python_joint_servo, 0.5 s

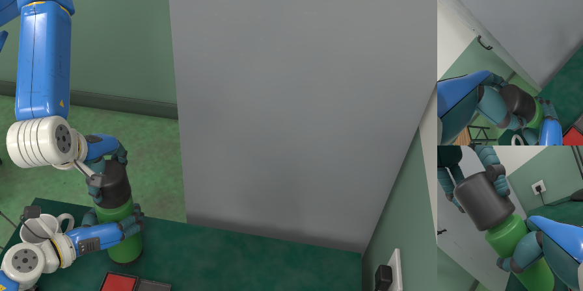R joints 16 63 -50 137 -13 -29 145, 444 -43 136, 17 94 -31, 98 -18 0, 50, tips 16 17 123, 22 82 124, 5 83 125. L joints 128 18 -101 93 115 -97 158, 444 -64 247, -1 0 -100, -33 -94 0, 65, tips 15 -7 124, 21 -87 125, 4 -86 125. Torso joints 543. Camera 659 -627 909, -1 71 -71, 100 2 0
right.servo_j([0.283, 1.100, -0.877, 2.384, -0.224, -0.498, 2.527])
right.gripper.move(0.050)
right.move_thumb(0.016, 0.017, 0.123)
right.move_index(0.022, 0.082, 0.124)
right.move_middle(0.005, 0.083, 0.125)
left.servo_j([2.237, 0.313, -1.764, 1.623, 2.013, -1.692, 2.753])
left.gripper.move(0.065)
left.move_thumb(0.015, -0.007, 0.124)
left.move_index(0.021, -0.087, 0.125)
left.move_middle(0.004, -0.086, 0.125)
torso.move(0.543)

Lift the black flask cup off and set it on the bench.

right.servo_j([0.296, 1.110, -0.875, 2.396, -0.213, -0.512, 2.525])
right.gripper.move(0.035)
right.move_thumb(0.019, 0.066, 0.104)
right.move_index(0.021, 0.053, 0.119)
right.move_middle(0.005, 0.060, 0.118)
left.servo_j([2.406, 0.357, -1.808, 1.567, 2.147, -1.719, 2.612])
left.gripper.move(0.050)
left.move_thumb(0.020, -0.048, 0.116)
left.move_index(0.021, -0.060, 0.122)
left.move_middle(0.004, -0.073, 0.123)
